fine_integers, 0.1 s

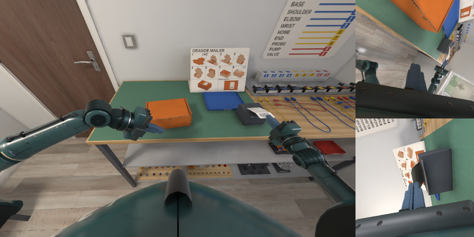R 514 -436 954, 100 10 -3, -3 1 -100, 0. L 404 69 997, 26 -70 -66, 28 -60 75, 0. Base. Head 0 45. Camera 110 0 1354, 71 0 -71, 0 -100 0
51444,-43647,95352,-12667,11605,-11204,30,40380,6940,99691,22488,4685,1549,0,0,0,0,14,7848

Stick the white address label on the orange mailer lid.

51044,-41957,98593,-12947,11798,-10958,49,40415,6980,99652,22488,4689,1549,24,17,-5,1,21,7842
